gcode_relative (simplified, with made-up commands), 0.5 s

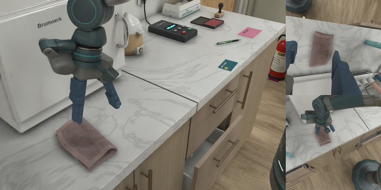R 672 173 135, 14 21 -97, 56 79 25, 90. Camera 390 641 557, 22 -79 -57, -96 -26 0

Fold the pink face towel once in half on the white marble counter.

G91 G1 X-0.7 Y0.0 Z0.8
